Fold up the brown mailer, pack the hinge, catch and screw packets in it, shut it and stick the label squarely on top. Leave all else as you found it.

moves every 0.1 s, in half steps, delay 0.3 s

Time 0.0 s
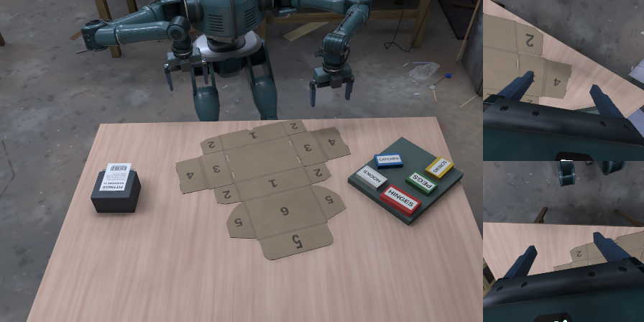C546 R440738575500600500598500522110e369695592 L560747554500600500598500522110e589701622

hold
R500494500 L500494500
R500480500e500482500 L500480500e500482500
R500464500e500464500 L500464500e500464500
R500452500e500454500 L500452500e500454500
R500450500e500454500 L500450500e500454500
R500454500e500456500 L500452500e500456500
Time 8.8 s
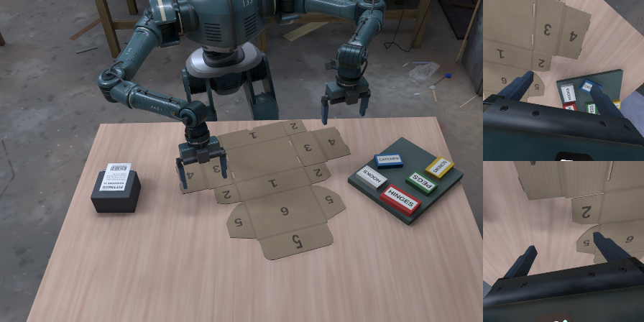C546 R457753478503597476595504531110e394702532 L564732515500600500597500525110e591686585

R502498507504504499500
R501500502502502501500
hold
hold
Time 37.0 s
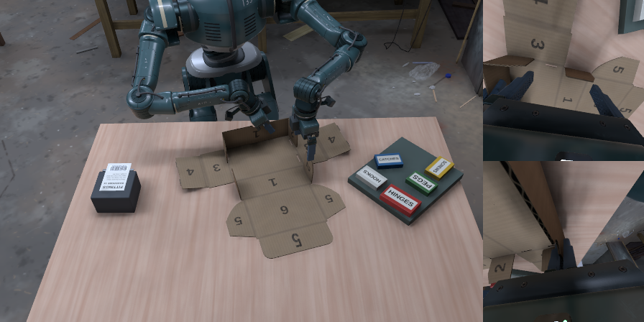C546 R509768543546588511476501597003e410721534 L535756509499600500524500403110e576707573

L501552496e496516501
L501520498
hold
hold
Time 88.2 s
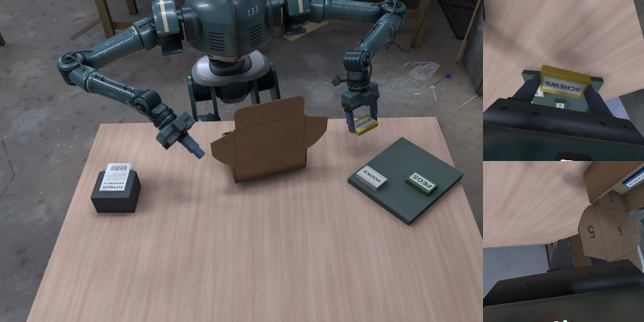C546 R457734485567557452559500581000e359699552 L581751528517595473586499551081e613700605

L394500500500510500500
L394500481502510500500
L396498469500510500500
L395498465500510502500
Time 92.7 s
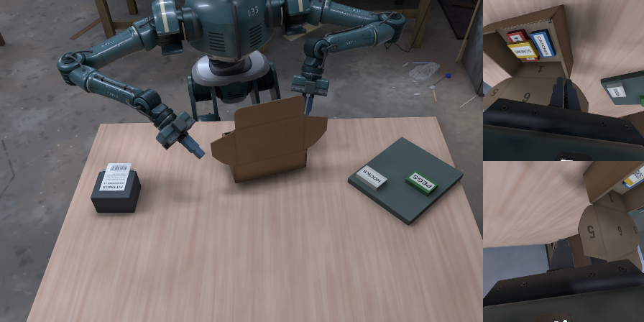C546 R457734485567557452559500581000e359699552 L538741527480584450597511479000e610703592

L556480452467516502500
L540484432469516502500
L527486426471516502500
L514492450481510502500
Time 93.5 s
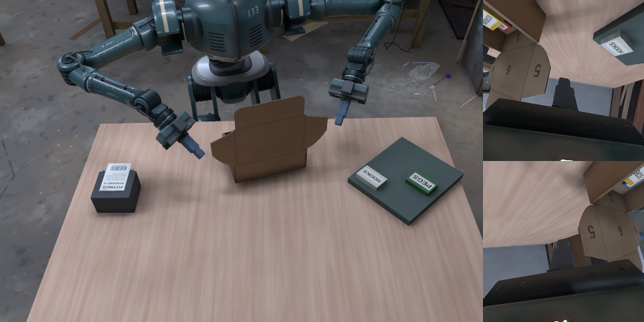C546 R457734485567557452559500581000e359699552 L560734511464557426590501457000e614697617

R516498503502500500500 L489502496502502500500
R529498506506500501500 L478500489504502501500
R534498505 L474500489
R527498507 L474500495
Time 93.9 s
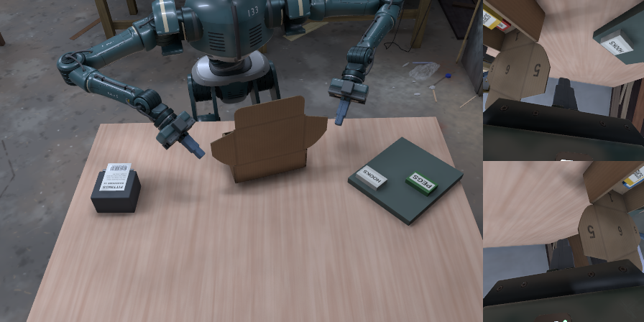C546 R458734485567557452559500581000e359699551 L559734511464558426590500457000e614697617

R513498527 L476498518
R501500545 L478498539
R497500548 L479500543
R502500543500498500512 L477500536500504500512
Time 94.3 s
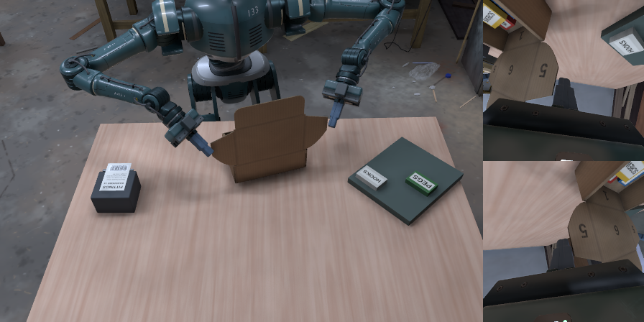C546 R463734486566558453559499581000e362700548 L554734509464558427590501457000e614699612

R513500535500486500500 L471500525500514502500
R524498531500474498525 L466500518500524502526
R525500519500468498500 L468500506500532502500
R525502509500464498520 L472500497500538502525
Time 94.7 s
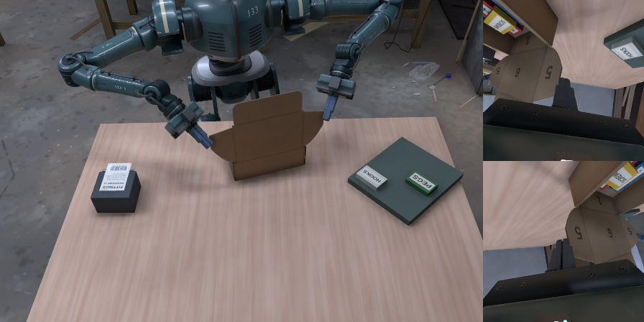C546 R462734495566559453558500581006e359700552 L551734517464559428590500456001e614697617

R528502501502462498500 L474500489500538502500e499504463
R533500498502462500520 L475500483500538502521e498510457
R533500496500462498500 L473500480500538500500
R535500497498462498514e534510460 L471500482500538502513
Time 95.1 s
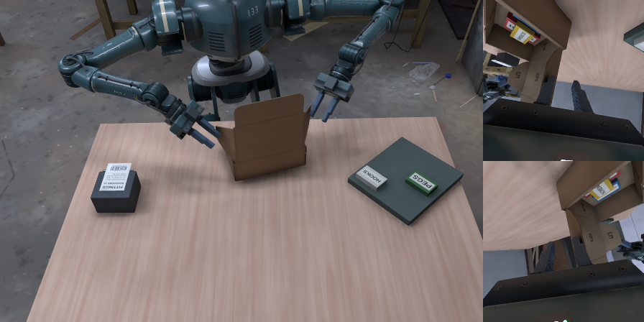C546 R467734499576558470537499593039e360700550 L545734518447558438576501436038e614697616

R535500499500462498500 L469500484500538502500
R536498503500462498500 L469498484500538502500
R534498503500462498500 L470498486500538500500
R534498505500464498500 L472498488500536500500
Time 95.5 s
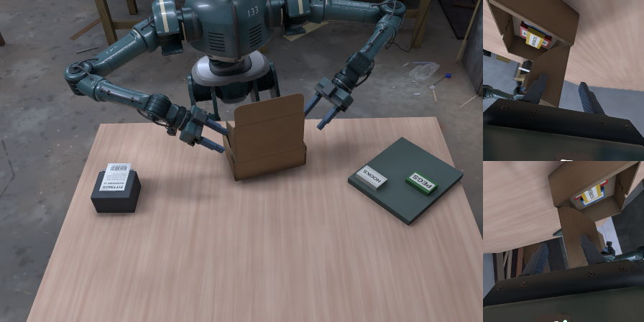C546 R474734498581558493510498600062e366702543 L539734515432558455556502417061e613700606

R531500506500472500500 L471500490500528500500
R531500506500480500488 L469500490500520500488
R530500504498490500500 L471500490
R528500501498496500478 L476500487498502500479
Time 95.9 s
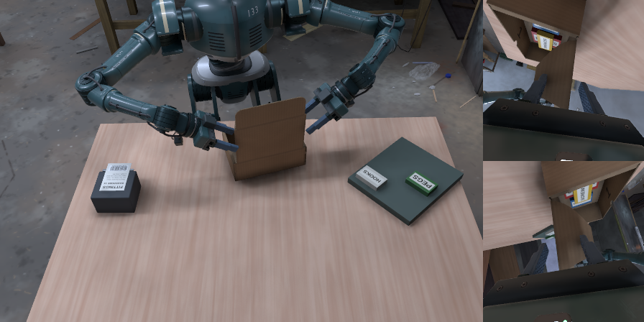C546 R481734499580557516482498598062e376706534 L533734512422558476531502405062e610705593

R525500499500500500500 L480500486
R522500494500502500484 L482500486500500502484
R518500491 L487500485
R516500491500500500485 L491502486500500500490e493498484
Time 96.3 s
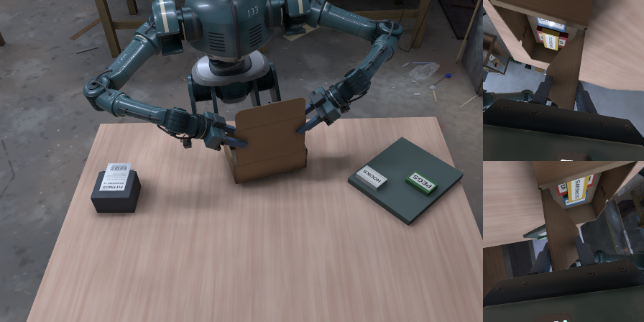C546 R487734500579558521475498597039e382707530 L527734509420558481524501403039e607707586

R512502492 L494502489500500500490e496494489
R507502495 L498500491
R503500496 L499500496500500500497
R500500498 L498500498
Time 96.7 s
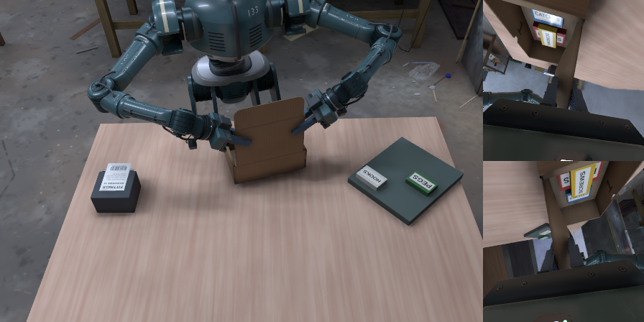C546 R491734498579558521475498597016e386707527 L525734506420557481524502403018e605708582

hold
R500500500500502500492 L498500500500500500494
R500500500500502500492
R500500500500500500492 L500500502500500500497
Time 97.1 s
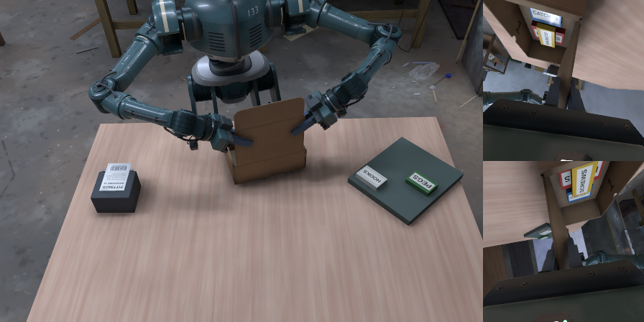C546 R491734497579558521475498597016e387708527 L524734505420557481524502403015e605707581

R500500498500500500495
R500500498500502500495
R500500498500502500495 L500500500
hold
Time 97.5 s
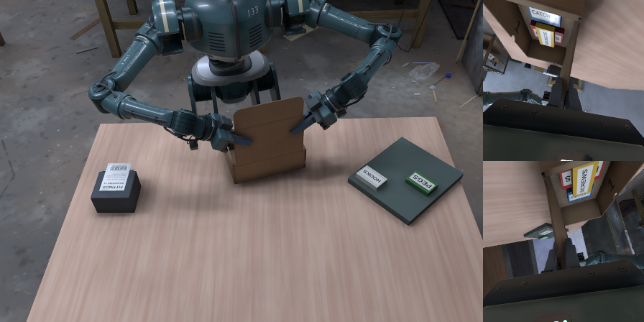C546 R491734497579558522475498597010e387708527 L524734505420557481524501403008e605707581

hold
R496500511485504495500e475494513 L497500514485498495500
R493502523469504492500e458494524 L493502527469498492500
R492504529462504488500e455500530 L491504533461500490500
R493506527462504488500e455500532 L492506531461500490500
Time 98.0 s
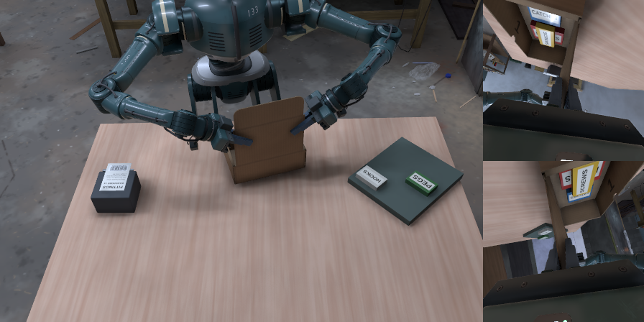C546 R491734497579558522474498597009e387708527 L524734505420557481524502403008e605707581

R491508525462504488500 L492510529461500492500
R491510525462504488500 L492512529463500493500
R491512525462504488500 L494514529463498491500
R493514525462502488500 L494516529461498490500
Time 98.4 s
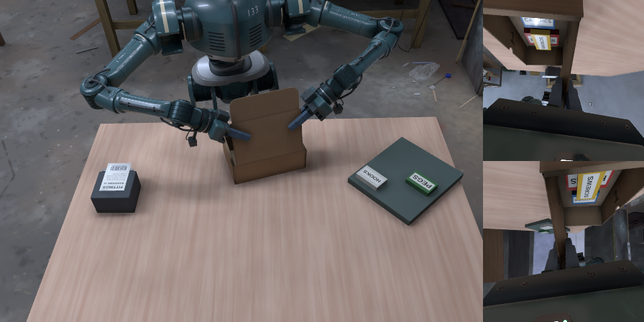C546 R490735503583556507475525594009e378707532 L523735511424556466523475406008e609706590

R491516523462504488500 L495518527461500492500
R492518521463504489500 L495520526463500493500
R492520519463502489500 L495520524463498493500
R493520517466502487500 L498520522465498493514
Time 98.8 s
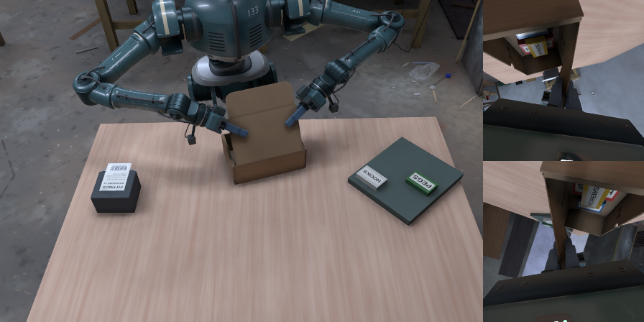C546 R489737509586550492478552582009e371708539 L521738517428549451521448417008e611706599

R494512511479504492500 L500514518476500497500
L507506514
L522498514
R500500498500500498500 L533496519502500500500
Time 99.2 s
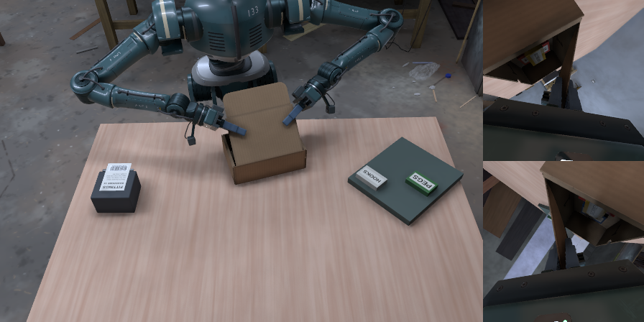C546 R487742514590540480482574564009e367712545 L520742522431539439516426435009e612709606

R500500498 L537494521
L539492520504500501500
L535490519510500502500
L529488518514500503500
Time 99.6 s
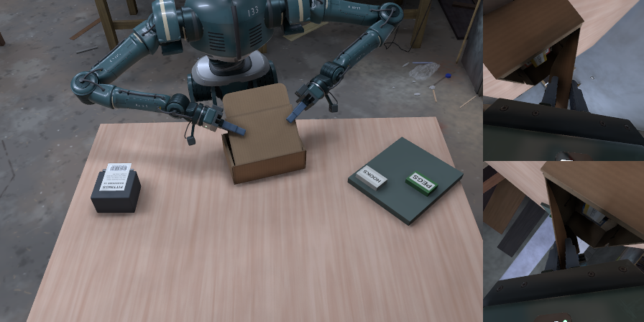C546 R487742515590538478483576562009e366713546 L524742526431537438516423438022e613705612

L525486517515500505500
L524484515515500505478
L515470507516500501500
L501454496519496496500
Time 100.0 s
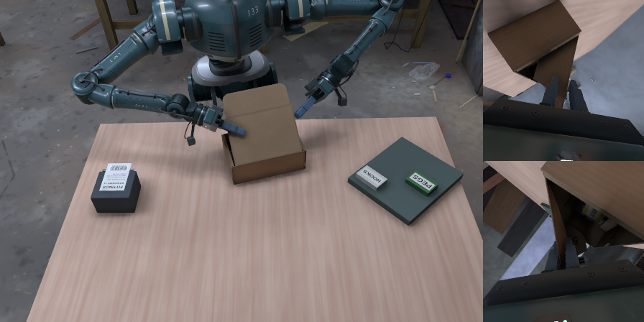C546 R487742515590538477483576562009e366713546 L532740530431540440517429432022e614696621

L492446490522494494500
L471454492524492492500
L446468495526490491500
L425478497527488489500
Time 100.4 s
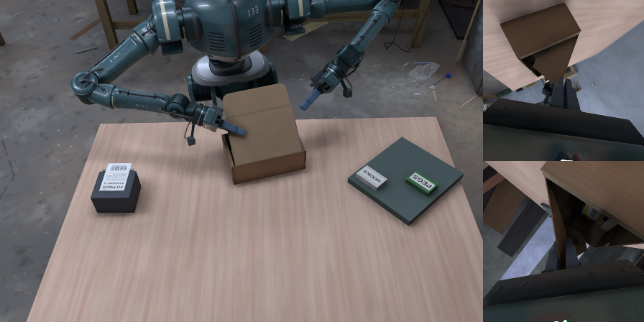C546 R487742515590538477483576562009e366713546 L535733532431547444518437425000e614695623

L413482499528488491500e484508366
L406486500530488492500e467496349
L404488501531488490500
L404488501531488490500
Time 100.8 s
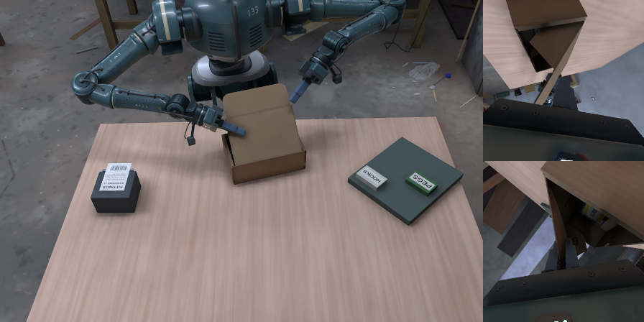C546 R487742515590538477483576562009e366714546 L524725530439561450520450415000e614697607

L404486501531488490500
L402488503533488490500
L402486503530488492500
L424490503524492492500
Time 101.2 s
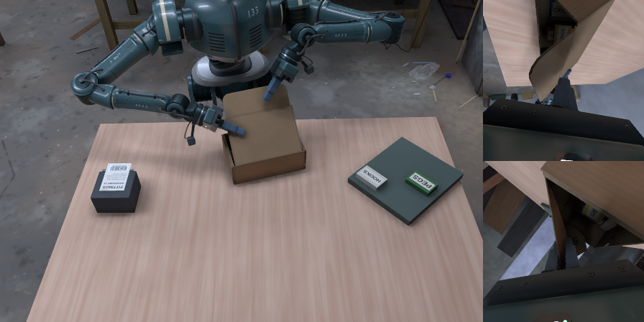C546 R487742515590538477483576562009e366714546 L503722530447575460525468408000e603695574

L463496503
hold
L502500500500500502500
hold
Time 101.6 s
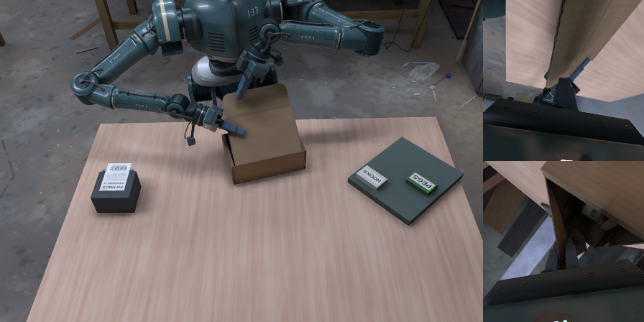C546 R487742515590538477483576562009e366714546 L484720530455586474531487406000e581688552

hold
hold
R500498502
hold
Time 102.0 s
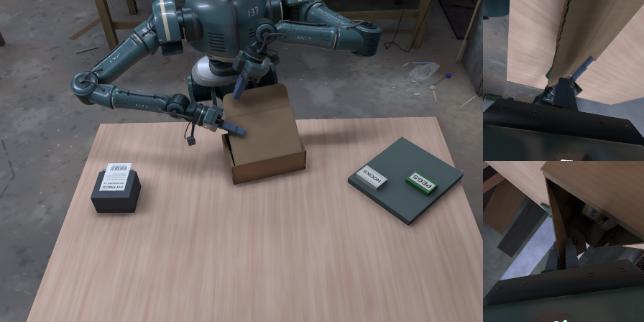C546 R487742515590538477483576562009e366714546 L483720531455586474531488406000e580687551

hold
hold
L494518509500502500500
L490536518
L491548523500502500500
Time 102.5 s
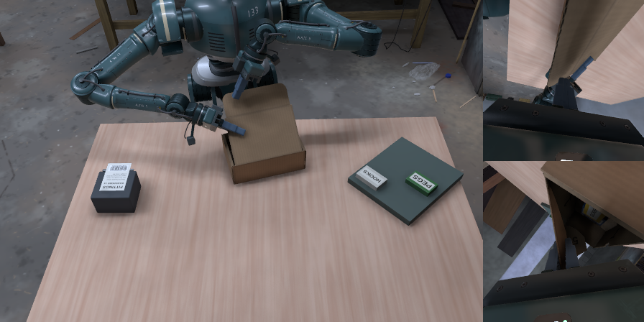C546 R487742515590538477483576562009e366714546 L483720531455586474531488406000e580687551

L493554523
L493560525
R500496498 L491562527
R499496496501502496500 L493560515
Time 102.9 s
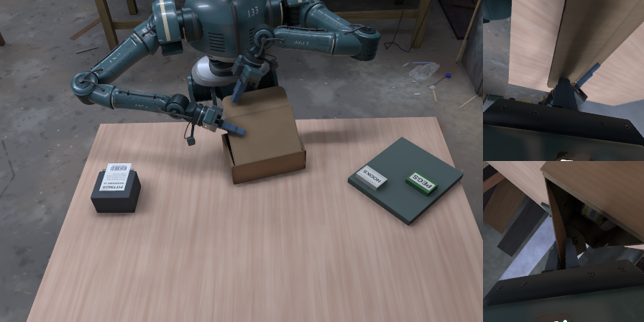C546 R487742515590538477483577562009e366714546 L481727534455586475530488405000e580691551

R500498498497502495500 L501558496e503528505
R500500502493500495500 L505554483
R501502506491500494500 L508550479
R498506508489500494500 L511546478
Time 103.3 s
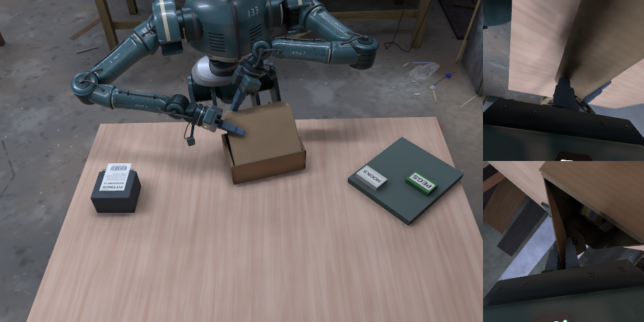C546 R486743515590538477483578561009e366714547 L480739537455585474530487405000e579698550

R498506508489500494500 L514540478
R498506508491500494500 L516530483
R498506508493498495500 L513522486
R498508508491498494500 L508520491
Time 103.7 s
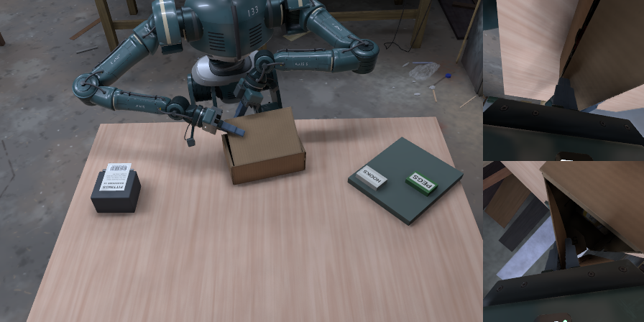C546 R486744516590533473485583554009e365718549 L481748533454585475529488405000e581703552

R498510508489500496500 L504520499
R498512510487500495500 L501520504
R498512508487498495500 L500520508
R497510506491498496500 L499512506500500500500
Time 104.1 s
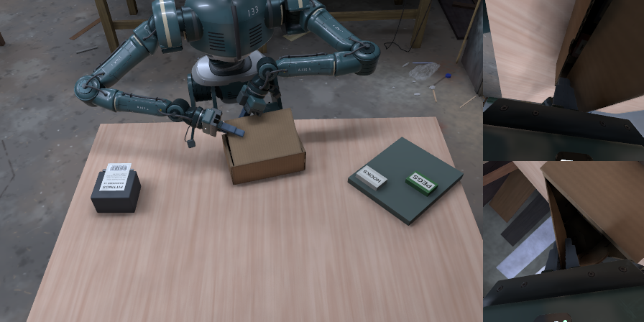C546 R486746517591529471487587547009e365722552 L483753531455586475529488405000e582705554

R497504504496500497500 L500506502
hold
hold
R499506504498500498500 L508478512
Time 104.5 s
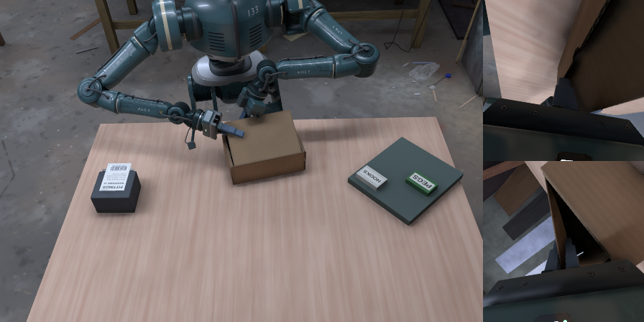C546 R486747518592524469489591539009e365726556 L483756533455586475529488405000e582708554

R497508504494500497500 L518452524
L531434518500502498500
L542432506505504495500
R500504500 L546448483507506493500
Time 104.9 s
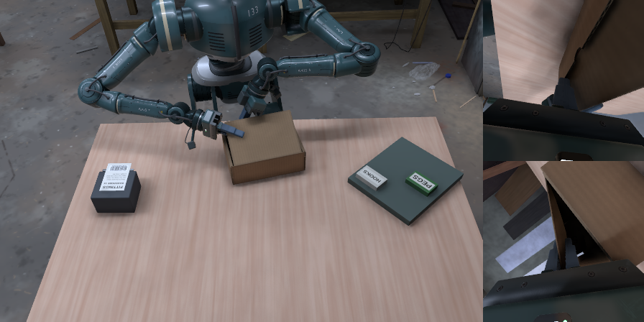C546 R486748518592523468490592538009e365727557 L484753535455586476529488405000e583707555

L547468460507506495500
L546488440507506495500
R498502500500500498511 L539504436507506495500e511492508
R496502499 L522518461
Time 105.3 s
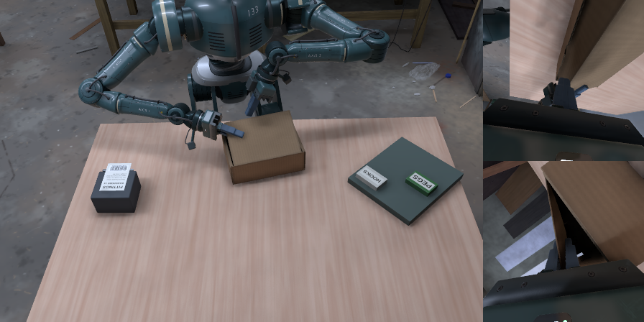C546 R486748518592523468490593536009e365728558 L493740534457588480526491404000e589698558

R490502498 L505524493
R469498494 L499518506
R441498488 L499508504
R420500482
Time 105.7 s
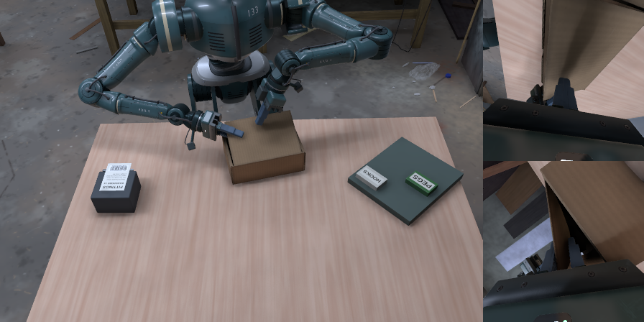C546 R485749518592522468490593536020e364728559 L500743524458589485523494403000e592697561

R410500480500500500506 L500504502
R425502487498506502500 L499510504
R447502498498514502500 L499514506
R458502504498516502500e483492546 L499516506
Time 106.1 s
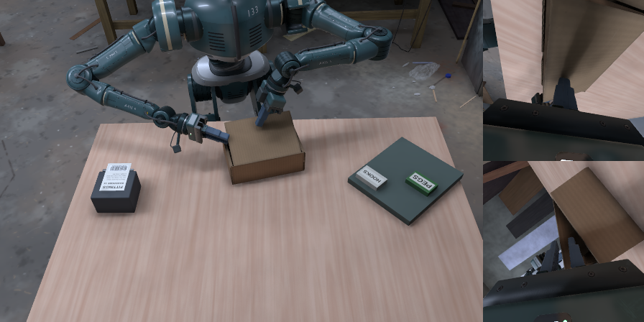C546 R472748515592522468491593536020e358717562 L500743525458589484523493403000e592698561

R459502502495518503500e484484540 L499516506
R455502501495520503500e485472534 L499518506
R451504503497520504500 L499520506
R447504502495522505500 L498522508
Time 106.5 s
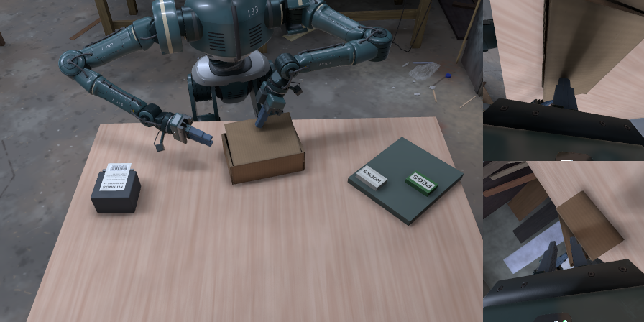C546 R460748515588522459493593535026e352708570 L499746526458589484523493403000e592699561

R440504503495526505500 L498526510
R428506504495532507500 L498528512
R417506506493536507500 L498528512
R413506505493536507500 L498526510
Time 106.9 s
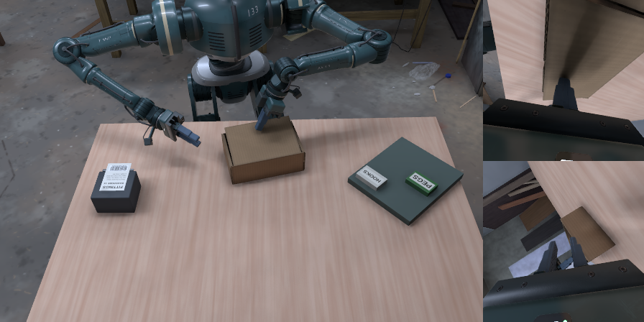C546 R450749516580523445495594533026e349699575 L499750527458589484523493403000e592701562

R415506506493536507500 L497520506
R415506506493536507500 L497514504
R416506504493538507500 L500498502
R418508500493538507500 L500478502
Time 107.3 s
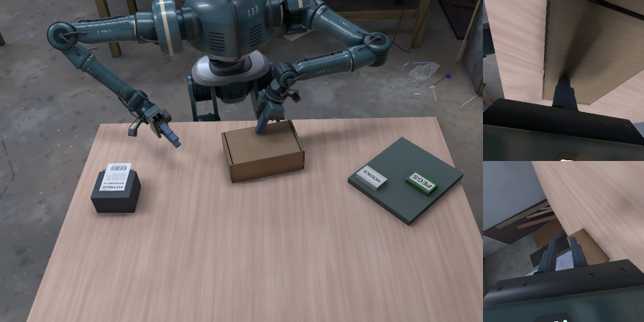C546 R430750517559524423498596528026e350680572 L499756529458590484523494403000e592704562

R420510494493536507500 L519468496502500500540
R421514488491536506500 L556470486504502499500
R424516483491536506500 L584476478505502497500
R425520475493536507500 L590478477507502497500
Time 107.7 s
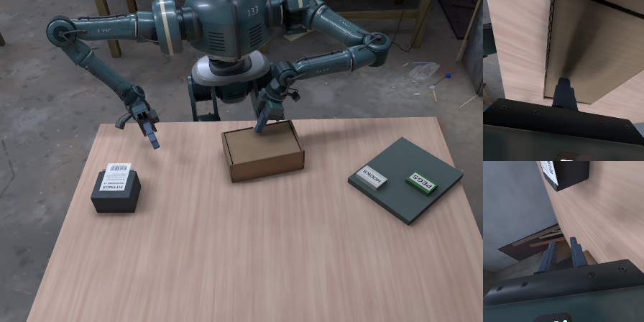C546 R414751517538522410500597524026e351678572 L499754530458590485523494403000e592704562

R424524471493538505500 L592480477507502497500
R425524469493538505500 L590480479506504499500
R443518477495528505500 L568484485e520482532
R474508489497514504500 L532492492502500498500e509490514
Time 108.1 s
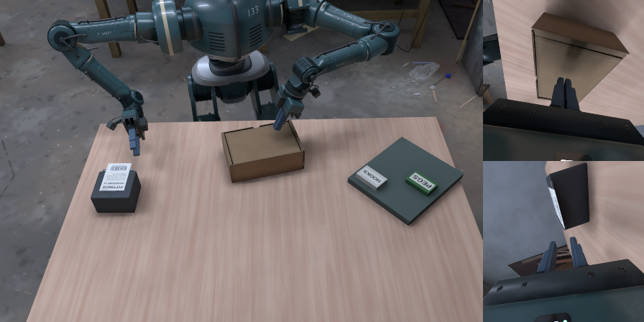C546 R397755513512517402501598517026e350683573 L516748525460591489521498402006e600700571

L509498498e500494500
Le498500498
hold
hold
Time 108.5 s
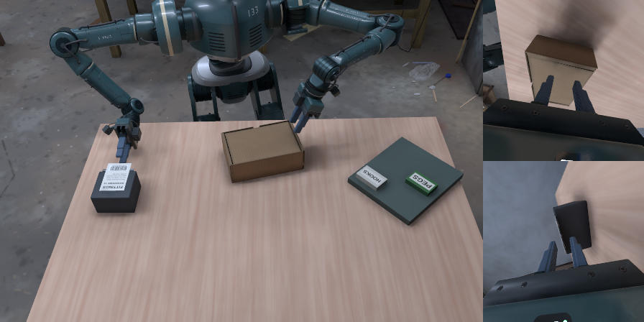C546 R387758509495514401500599514026e349689575 L528745523460591492520500402040e605697578

R498498477
R498498457500500500488
R498498459
R499498475
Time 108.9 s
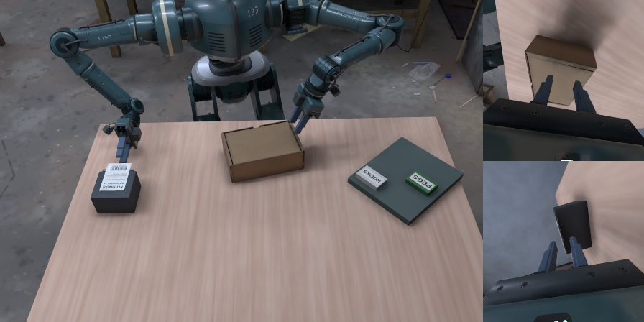C546 R387758508495514401500599514026e349690575 L528746523460591492520500402040e605697578

R500498488
hold
hold
R498500502500500500486
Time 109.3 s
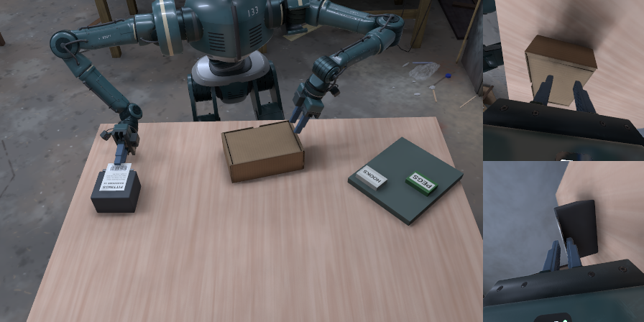C546 R387757501495514401500599514014e349691575 L528746523460591492520500402040e605697578

hold
hold
R500504500
hold
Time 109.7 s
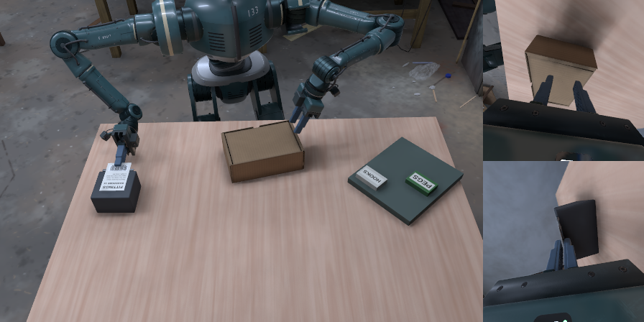C546 R387757501495513401500599513002e349691575 L528746523460591492520500402040e605697578

hold
hold
R502504500
hold
R502504500503500496500e498504508 Le500500500
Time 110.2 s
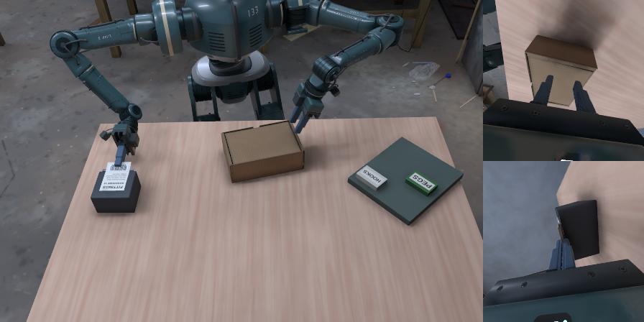C546 R387757501495513401499599513000e349691575 L528746523460591492520500402040e605697578

Re498506510
R504504499
R504504499502498498500
R504502503
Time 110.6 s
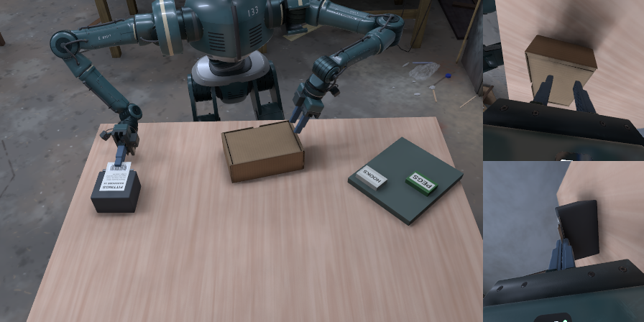C546 R387757501495513401499599513000e349691576 L528746523460591492520500402040e605697578

R503494515
R505480527e500478512
R503464537e499458516
R502450541500496500500
